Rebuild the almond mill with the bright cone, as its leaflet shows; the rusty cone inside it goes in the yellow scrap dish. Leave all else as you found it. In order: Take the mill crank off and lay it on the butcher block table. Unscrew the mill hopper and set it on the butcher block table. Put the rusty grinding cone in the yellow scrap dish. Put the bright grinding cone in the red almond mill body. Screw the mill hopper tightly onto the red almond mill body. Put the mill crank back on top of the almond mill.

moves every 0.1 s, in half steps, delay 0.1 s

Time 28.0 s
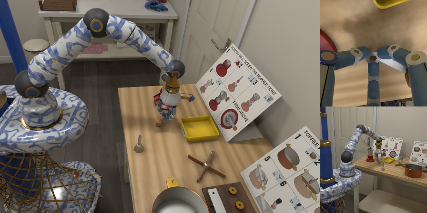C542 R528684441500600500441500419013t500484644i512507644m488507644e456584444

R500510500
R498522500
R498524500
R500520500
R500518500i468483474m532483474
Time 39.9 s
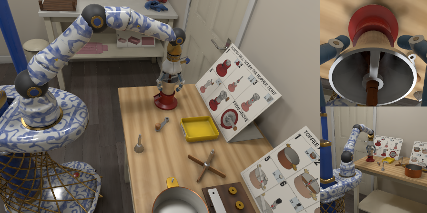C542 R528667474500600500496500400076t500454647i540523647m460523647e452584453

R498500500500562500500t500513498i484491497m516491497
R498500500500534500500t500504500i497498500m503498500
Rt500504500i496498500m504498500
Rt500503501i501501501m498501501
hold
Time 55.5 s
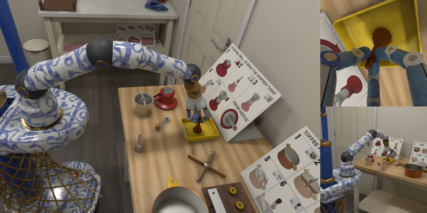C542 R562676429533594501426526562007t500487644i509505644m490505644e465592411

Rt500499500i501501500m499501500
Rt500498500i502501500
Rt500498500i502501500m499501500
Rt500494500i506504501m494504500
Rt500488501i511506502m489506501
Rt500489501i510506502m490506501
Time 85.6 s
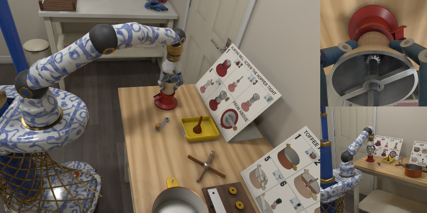C542 R528667474500600500407500536050t500467645i528517646m471517646e464589427

R500496498500546500500
R500496500500574500500
R500496500500596500500
R500496498500606500500
R500496498500608500500
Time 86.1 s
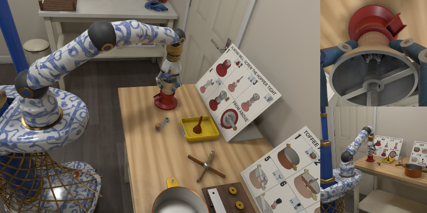C542 R528667474500600500437500578050t500467645i528516646m471518646e462587430

R500496498500608500500
R500496498500608500500
R500496498500610500500m535476477
R500496498500608500500
R500496498500606500500
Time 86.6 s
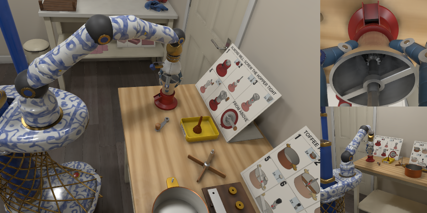C542 R528668474500600500534500594050t500468645i528516646m471518646e459585435

R500496498500608500500
R500496498500608500500
R500496498500608500500
R500496498500608500500
R500496498500606500500
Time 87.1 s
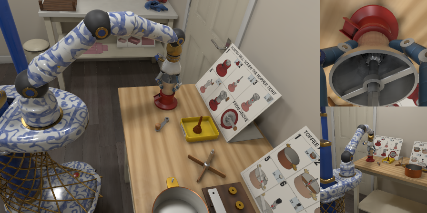C542 R528668474500600500598500521050t500467645i528516646m471518646e457584441

R498496498500606500500
R498496498500608500500
R498496498500610500500
R498496498500608500500m534476478
R498496498500606500500
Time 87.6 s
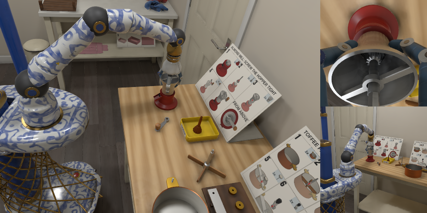C542 R528668474500600500569500428050t500467645i529516646m472517646e455583447

R498496498500606500500e495500512
R498496500502594500500
R498496500502578500500
R498496500500562500500
R498496500500550500500
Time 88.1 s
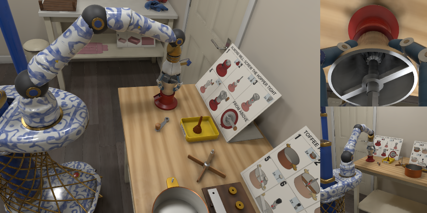C542 R528668474500600500486500401050t500467645i529515646m472518645e453583450

R500496500500538500500i463482478m532475479
R500496500500528500500
R500496500500516500500
Ri461484478m530472479
hold
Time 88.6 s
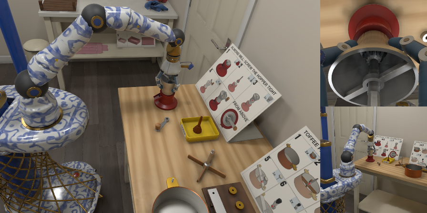C542 R528668474500600500457500410050t500467645i531513646m474519645e452583452

hold
R500494500t500515495i478491492m517486492
Rt500501500i500500501m501500500
Rt500499500m499500500
Rt500499500i500500499m499500500
Rt500498500i501501499m499500500
R500498500m498500499
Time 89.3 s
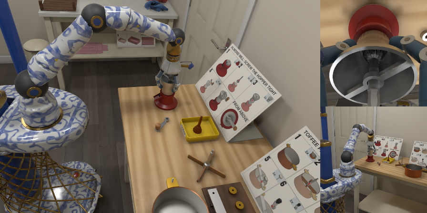C542 R528667474500600500456500410055t500464646i533514646m472521646e452583452

Rt500491500i507506500m490503500
Rt500486500i511509500m484505500
Rt500482501i514511501m482507501
Rt500483500i514511500m484507500
Rm490505500
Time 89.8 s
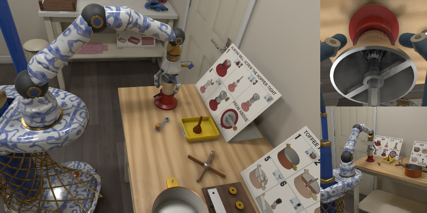C542 R528667474500600500456500410089t500447647i546525647m455527647e452583452

Rt500495500
hold
R500498500m499500500
R500484498
R500462498
R498436500
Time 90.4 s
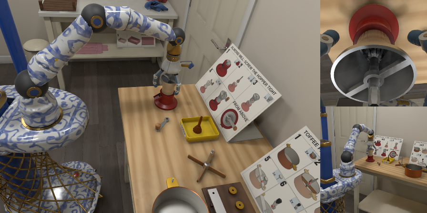C542 R528666474500600500456500410105t500439647i553530646m448530647e452583452

R498416500t500503500i498499500m502499500
R499412484500502502500i496498500m504498500
R500418464500506502500t500513500i484491500m515491500
R500442436500510500500t500503500i497498500m503498500
R498468410500514500500t500505500i496498500m504498500
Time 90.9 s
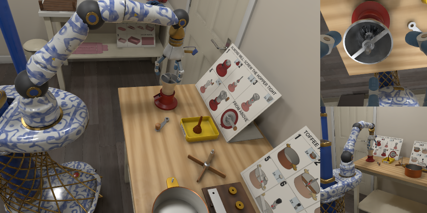C542 R528645470500600500454500411093t500444647i547527646m453527647e449579449

R498494398500516502500t500505500i495497500m505497500
R500514398500518502500t500508500i489494500m510494500
R499546418500514500500t500509500i490494500m510494500
R498574440500510500500t500512500i490494500m510494500
R500592468t500512500i491495500m509495500
